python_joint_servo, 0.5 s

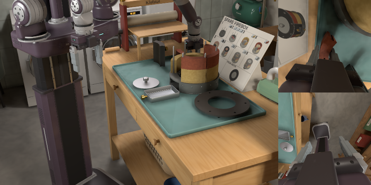R joints -13 -1 35 118 0 28 13, 326 -124 304, 0 0 -100, 0 -100 0, 94. L joints 73 76 15 54 0 35 -98, 203 667 52, 0 0 -100, -41 -91 -1, 37. Torso joints 916. Base. Camera 1361 -828 792, -66 61 -45, 69 72 -4
right.servo_j([-0.231, -0.019, 0.619, 2.052, 0.000, 0.491, 0.231])
right.gripper.move(0.094)
left.servo_j([1.281, 1.331, 0.264, 0.936, 0.005, 0.603, -1.702])
left.gripper.move(0.037)
torso.move(0.916)
base.move(0.000, 0.000, 0.000)

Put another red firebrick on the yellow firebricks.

right.servo_j([-0.228, -0.019, 0.619, 2.053, 0.001, 0.490, 0.227])
left.servo_j([1.280, 1.299, 0.272, 0.961, 0.004, 0.604, -1.701])
left.gripper.move(0.000)
